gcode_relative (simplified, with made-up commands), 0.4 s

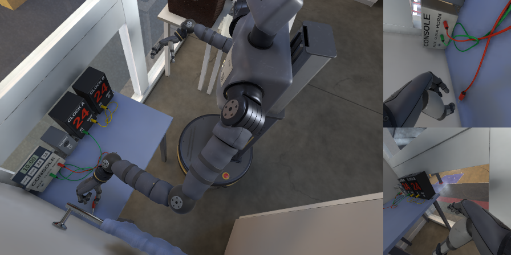R 417 -269 91, 5 81 -58, 100 -7 0, 96, tips 15 -12 123, 21 106 124, 4 106 125, -13 107 122, -28 104 102. L 571 502 53, -11 68 -72, -99 -15 0, 15, tips 15 -26 124, 15 -68 125, 6 -43 74, -10 -40 66, -21 -39 59. Base. Camera 232 559 1052, -2 -42 -91, -99 -14 9

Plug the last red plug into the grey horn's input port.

T2 G91 G1 X-1.0 Y-0.3 Z-19.2 A0.4 B-0.3 C-0.4 S14.8
